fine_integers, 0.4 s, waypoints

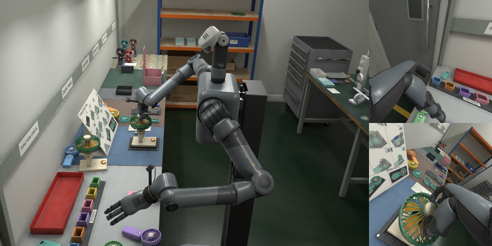R 461 -485 191, 2 -1 -100, 10 -99 1, 18, tips 16 23 106, 26 71 107, 6 45 64, -13 42 57. L 392 407 233, 45 -46 -76, -71 -70 1, 96, tips 17 13 122, 29 -106 123, 6 -107 125, -18 -107 121. Base. Camera 142 1462 1128, 2 -90 -44, -100 -5 4
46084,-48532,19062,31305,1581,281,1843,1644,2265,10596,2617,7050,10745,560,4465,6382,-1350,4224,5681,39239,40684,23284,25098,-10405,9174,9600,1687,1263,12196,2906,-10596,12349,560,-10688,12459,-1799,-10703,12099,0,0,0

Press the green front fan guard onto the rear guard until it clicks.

45972,-48597,17417,31415,1597,12,338,1760,3048,10475,2505,5960,10555,560,4473,6383,-1328,4152,5749,39517,40416,23325,25128,-10418,9122,9600,1683,1261,12196,2905,-10594,12350,560,-10686,12460,-1800,-10704,12098,10,-5,6
